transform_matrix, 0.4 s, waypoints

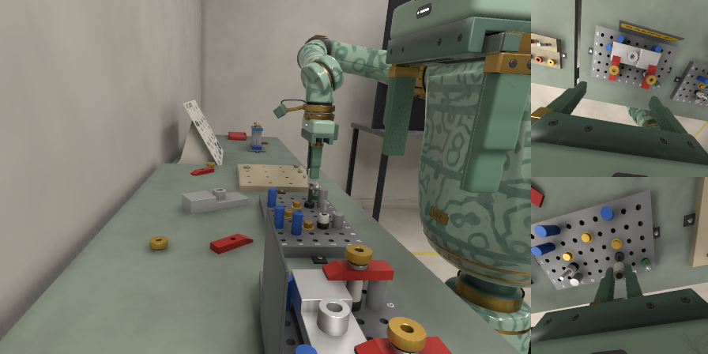R 389 -129 92, 0 0 -100, 0 -100 0, 19. L 419 343 224, 0 -1 -100, 0 -100 1, 110. Base. Camera 582 597 269, -11 -96 -25, -99 10 6
right matrix: 1.000 -0.004 -0.002 0.389 -0.004 -1.000 -0.003 -0.129 -0.002 0.003 -1.000 0.092; gripper: 0.019
left matrix: 1.000 -0.002 -0.005 0.419 -0.002 -1.000 -0.007 0.343 -0.005 0.007 -1.000 0.224; gripper: 0.110
base: 0.000 0.000 0.000

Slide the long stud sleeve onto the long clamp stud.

right matrix: 1.000 -0.013 0.002 0.387 -0.013 -1.000 -0.003 -0.129 0.002 0.003 -1.000 0.048; gripper: 0.000
left matrix: 1.000 -0.015 -0.006 0.419 -0.015 -1.000 -0.006 0.344 -0.006 0.006 -1.000 0.223
